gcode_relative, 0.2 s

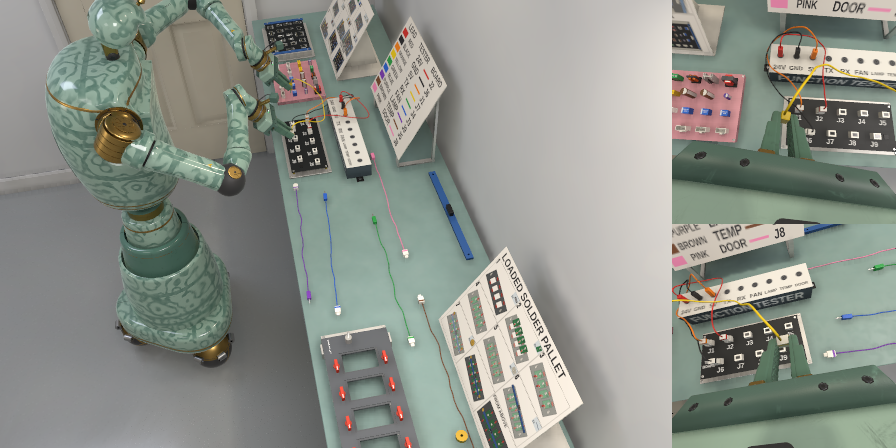R 521 -9 158, 68 -2 -73, 0 -100 2, 15. L 550 245 165, 60 2 -80, -12 -99 -11, 11. Base. Camera 447 -1641 1448, 9 68 -73, 98 -18 -5

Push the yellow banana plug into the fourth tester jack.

T1 G91 G1 X6.0 Y46.4 Z-1.8 A0.5 B0.0 C-0.3 S0.0
T2 G91 G1 X17.4 Y42.7 Z1.4 A-2.7 B-2.7 C2.9 S0.0
